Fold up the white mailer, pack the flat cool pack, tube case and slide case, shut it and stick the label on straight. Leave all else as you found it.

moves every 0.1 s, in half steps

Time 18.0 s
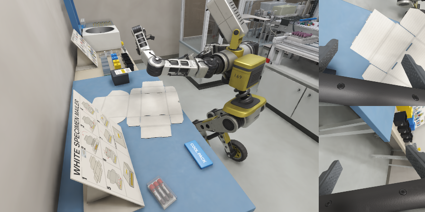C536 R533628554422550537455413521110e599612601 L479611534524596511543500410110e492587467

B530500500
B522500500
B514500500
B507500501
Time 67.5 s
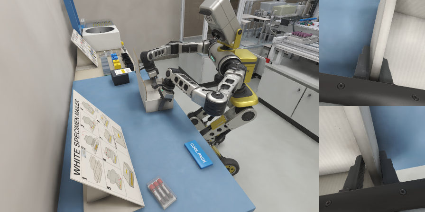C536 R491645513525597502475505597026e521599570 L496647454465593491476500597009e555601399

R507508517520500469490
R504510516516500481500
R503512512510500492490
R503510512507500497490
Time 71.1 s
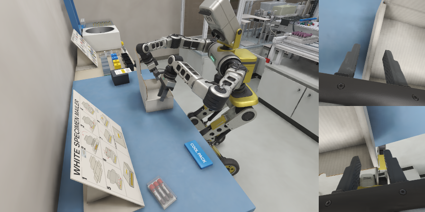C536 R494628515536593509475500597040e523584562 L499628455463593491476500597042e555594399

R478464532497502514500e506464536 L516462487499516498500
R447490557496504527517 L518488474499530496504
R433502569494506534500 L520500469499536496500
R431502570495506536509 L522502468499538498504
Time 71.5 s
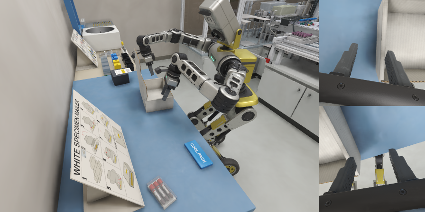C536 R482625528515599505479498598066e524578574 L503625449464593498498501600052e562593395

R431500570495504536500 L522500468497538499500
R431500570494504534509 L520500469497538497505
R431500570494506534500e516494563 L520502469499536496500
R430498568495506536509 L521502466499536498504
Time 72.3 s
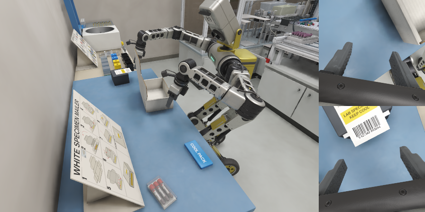C536 R450624557461592497487497599101e530579599 L513624434471594515553503585069e583596387

R411496537492506535500e498512507 L523500465499538498500
R406496528493506537509 L521500466497538497504
R404494523495504536500 L523500465497536497500
R409496519496504534500 L524500467497536497504
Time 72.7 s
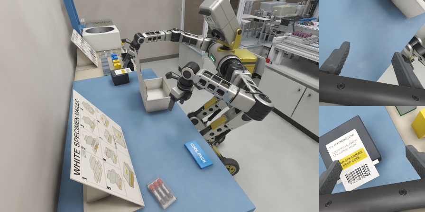C536 R429623563438579495491499600110e528583599 L518624427477595521575503566077e591597386

R444496511496504523500 L524500467497538499500
L523500465499538498504
L523500465499538496500
R500502500 L523500465497536497505
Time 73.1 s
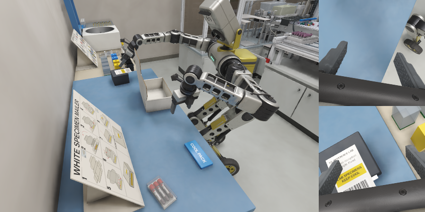C536 R425622564433574495492500600110e527586597 L523624419486596525591502541086e595597386

L523500465497536497500
L525500465499538496504
L525500465499538498500
L523500465497536499504
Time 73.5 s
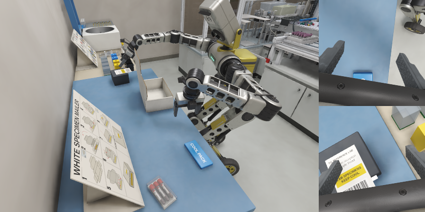C536 R425622564433574495492500600110e527586597 L529624411495596527599502514094e598597386

L523500465497536497500
L522500468497534497500
L514500480499522498500
hold
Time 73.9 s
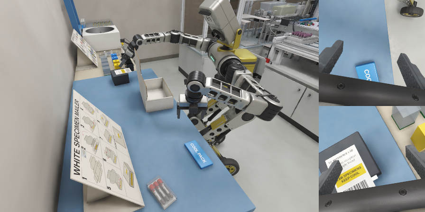C536 R425622564433574495492500600110e527586597 L532624406502596526600500494094e599597386

L500500500
hold
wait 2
L501498502
hold
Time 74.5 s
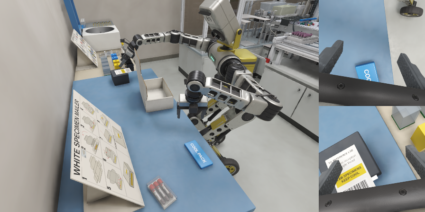C536 R425622564433574495492500600110e527586597 L533624406502597526600500494094e599597386

hold
hold
B503500504
B512500515
B525501531
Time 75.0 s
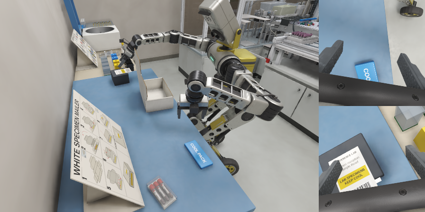C536 R422622561433574493490500600110e524586595 L533623405501597526600500496094e599597386

R496502495 L499502498 B537502546
B546502557
R499502496 B552502564
L500500500 B554503567
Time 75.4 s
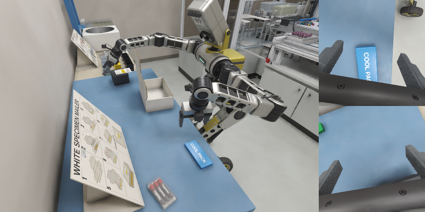C536 R398622527435574482474500596110e492586578 L533623392497597526599500513094e602597384

B553504566
B548503561
B540502551
B529501538
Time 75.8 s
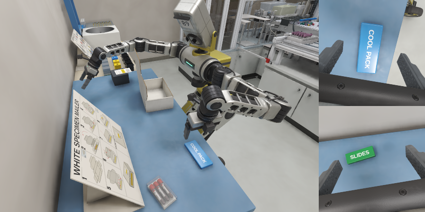C536 R378623484440574471456500590110e461586552 L536624377492596525595500531094e605597383

B517501523
R501496504 B506500508
R500496506 L498500501
hold
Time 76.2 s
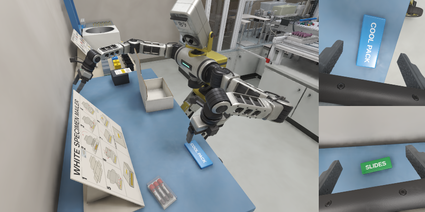C536 R375622475441574468453500588110e455586547 L537624375491596525594500535094e606597383

L500500500
L500500500
hold
hold
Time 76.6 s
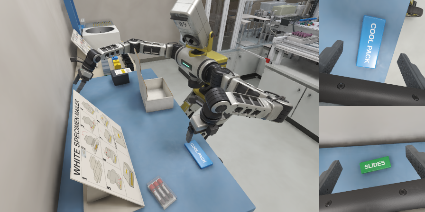C536 R375622476441574468453500588110e455586547 L537624375491597525594500535094e606597383

L502536499500498500500
L501570497500496500500
L503578497500496500500
L502572499500496500500
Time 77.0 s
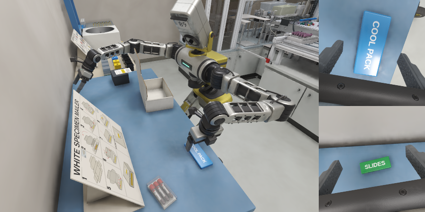C536 R375622476441574468453500588110e455586547 L538638374491597524593500537094e609597384

L502566499
L500558500
L500540500
L500522500
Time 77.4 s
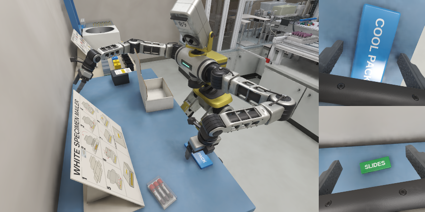C536 R375622476441574468453500588110e455586547 L538649374490597524593500538094e611597385

hold
hold
L499500498500500500460
L499500498500500500460
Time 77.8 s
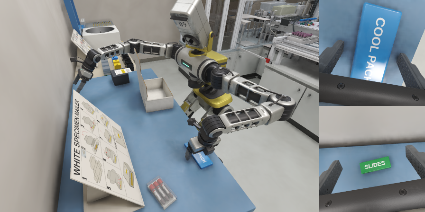C536 R375622476441574468453500588110e455586547 L538649374490597524593500538076e611597385

L500500500500500500460
L500500500500500500460
L500500500500500500490
L500500500500500500490
L500496500500500500490
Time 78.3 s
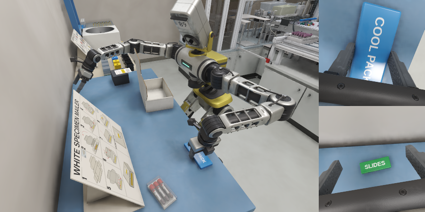C536 R375622476441574468453500588110e455586547 L538649374491597524593500538057e611597385

L500474500
L500450500
L500430500
L500418500
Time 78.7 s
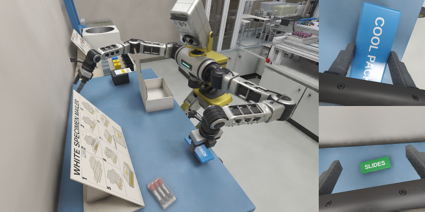C536 R375622476441574468453500588110e455586547 L538637374490597524593500538057e610596385

L500414500
L500422500
L501452502500500500500
hold
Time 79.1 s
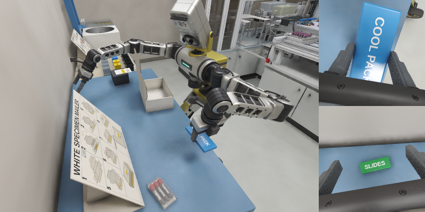C536 R375622476441574468453500588110e455586547 L538623374490597524593500538057e607596383

hold
hold
hold
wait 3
L482500541500502500500
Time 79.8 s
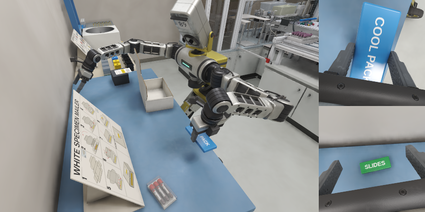C536 R375622476441574468453500588110e455586547 L538624374490597524593500538057e607596383

L462500584500504500500
L455498599500504500500
L457498598501504502500
L457498598501504502500
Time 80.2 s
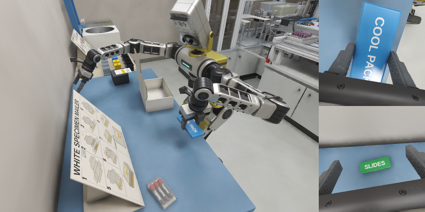C536 R375622476441574468453500588110e455586547 L529624394491597524594500535057e601597381

L455500599502504499500
L456500601502504499500e431496484
L458500600e426490486
L459500598501504502500e417488490
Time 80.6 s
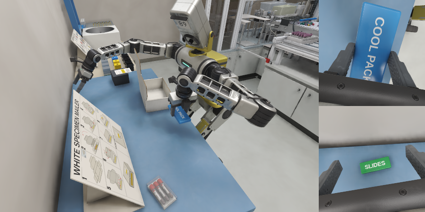C536 R375622476441574468453500588110e455586547 L519624416492597524594500533057e586596377

L459500598
L458500600501504502500
L458502600503504501500
L460502600502504499500
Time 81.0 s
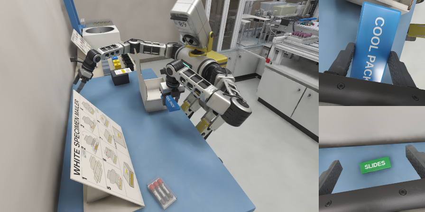C536 R375622476441574468453500588110e455586547 L510624438492597525596500530057e563594377

L460502600500504500500
L458502600501504502500e391482540
L459502598501504502500e398480551
L459500598501504502500e403478559
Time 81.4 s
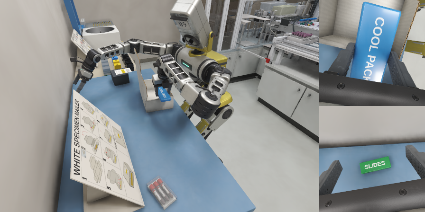C536 R375622476441574468453500588110e455586547 L501625460493597525596500526057e538590386

L457500598
L457502598502504499500
L461506593
L475528557501502502500
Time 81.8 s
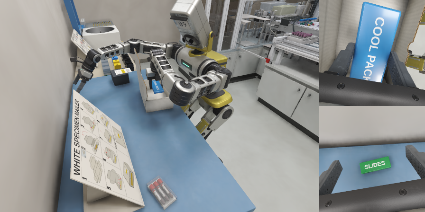C536 R375622476441574468453500588110e455586547 L492626482495597525597499524057e519587402

L489550517
L497562497
L499564496
L500562500
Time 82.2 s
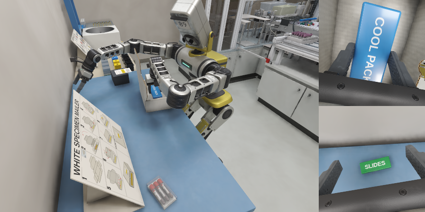C536 R375622476441574468453500588110e455586547 L491639484494597525597500524057e517594402

L500558500
L500540500
L499520498500500500517
hold
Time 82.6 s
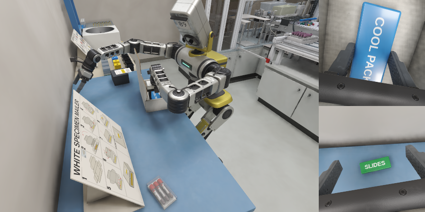C536 R375622476441574468453500588110e455586547 L491648484494597525597500524057e517599402

L500500500
hold
L500492500
L500456500
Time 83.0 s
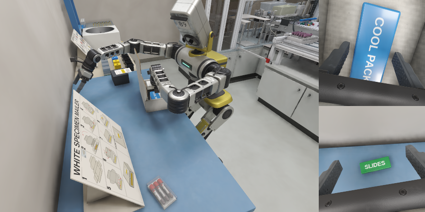C536 R375622476441574468453500588110e455586547 L491647484494597525597500524074e517599402

L500418500
L500402500
L503406492
L513442456497498499500
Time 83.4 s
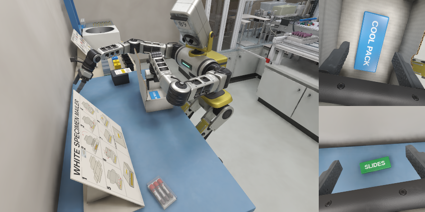C536 R375622476441574468453500588110e455586547 L491628484494597525597500524074e518588403

L522480418495494498503
L528498401495492498500e571502434
L529500398495494498503e581502434
L529500398495494498500
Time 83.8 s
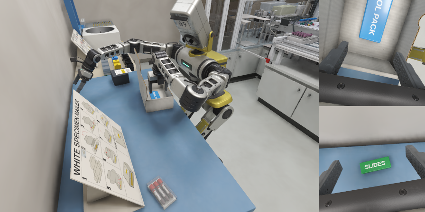C536 R375622476441574468452500588110e455586547 L497625463494597522596500528078e533588389

L527498399495494498500
L527498399494494496500
L530498400494494496503
L525500400495494498500
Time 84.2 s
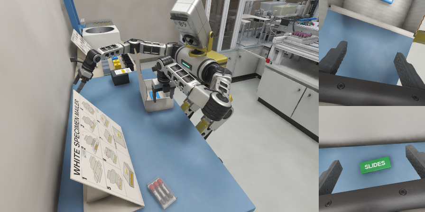C536 R375622476441574468453500588110e455586547 L503624441495598518594499533081e552591379

L518498398495494498500
L511498397494492496500
L505500397494492496503
L498502397493494498500
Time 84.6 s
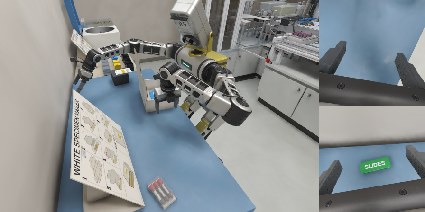C536 R375622476441574468453500588110e455586547 L506624418496599515593498538084e567594376

L492502398493494498500
L490500397495494498500e525498499
L491500396495494498503
L491500396493492498500
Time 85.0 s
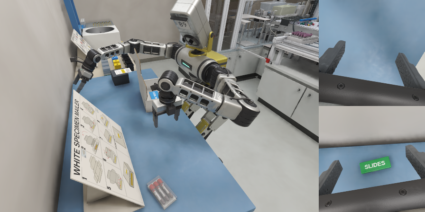C536 R375622476441574468453500588110e455586547 L505624395496599511591499542087e573594376

L490502397493492498500
L490502397493494498500
L490500397493494498503
L490500397495494498500
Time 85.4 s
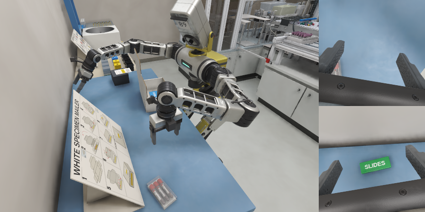C536 R375622476441574468453500588110e455586547 L503624372498600507588499547090e572594376

L489500395493494498500
L489500395493494498500
L488500397493492498504
L487500402493492498500
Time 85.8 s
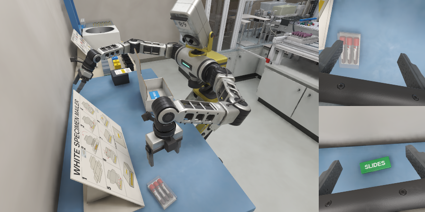C536 R375622476441574468453500588110e455586547 L502624349499600504586499551094e564593377

L489500406493494498500
L493500438
L496500478
L496498495
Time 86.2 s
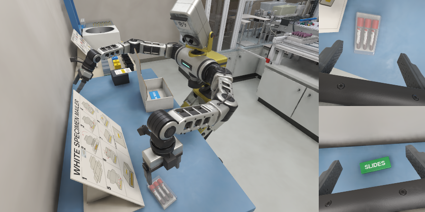C536 R375622476441574468453500588110e455586547 L501624335500600501584500554094e554590379

L496498500497500499500
hold
L498502501500500500495
L496530495500494500500
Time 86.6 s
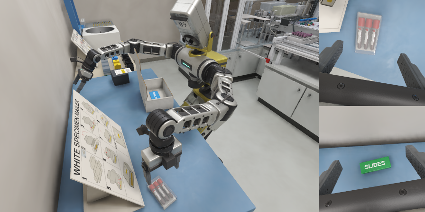C536 R375622476441574468453500588110e455586547 L500624335500600500584500554089e554590379

L494564491500490500497
L494576490500488500500
L494572491498490501500
L496566495
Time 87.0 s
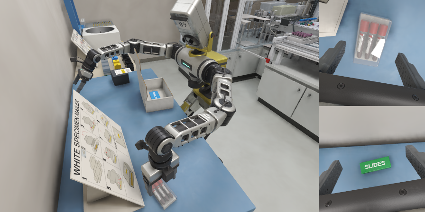C536 R375622476441574468453500588110e455586547 L499639333500600500580500560086e554596378

L499560498500498500500
L500544500
L500526500
L500510500
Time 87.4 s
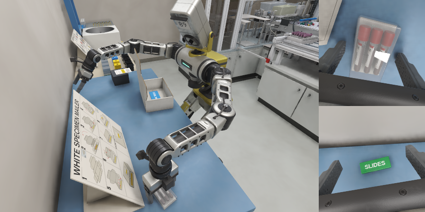C536 R375622476441574468453500588110e455586547 L499649333500600500579500561086e555600378

hold
L500500500
L500500500500500500460
L500500500500500500460
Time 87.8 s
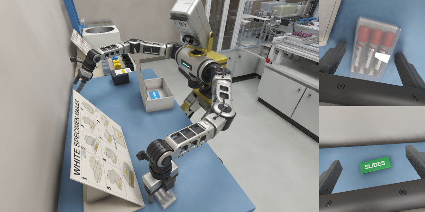C536 R375622476441574468453500588110e455586547 L499650333500600500579500561069e555600378

L500500500500500500460
L500500500500500500490
L500498500500500500490
L500480500500500500490
L500456500
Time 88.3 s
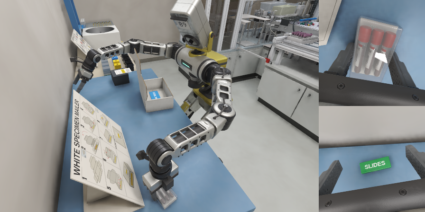C536 R375622476441574468453500588110e455586547 L499648333500600500579500561057e555600378

L501434504
L502420506
L505414507
L505416507
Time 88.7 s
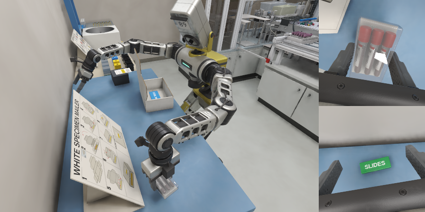C536 R375622476441574468453500588110e455586547 L499631334500600500579500561057e554593379

L503444503
L501480502
hold
hold
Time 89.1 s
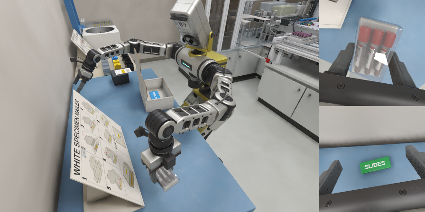C536 R375622476441574468453500588110e455586547 L500624335500600500579500561057e553590379

L501500536500504500500
L503500574500506500500e560510483
L509498593500506500500
L510498601503508501500
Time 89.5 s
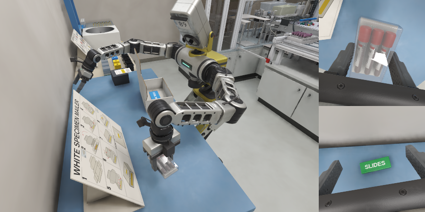C536 R375622476441574468453500588110e455586547 L500624348500600499582501558057e563592377

L507500605503508501500
L507500607502508499500
L507500607502508499500
L507498607502508499500
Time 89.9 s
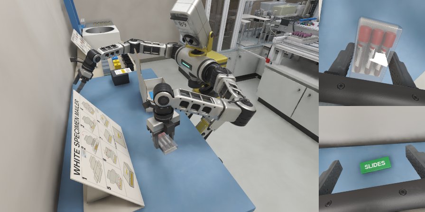C536 R375622476441574468453500588110e455586547 L502624371500600499585501552057e570594376

L507500605502508499500
L507500605502508499500
L507498607503508501500
L507498607502508499500
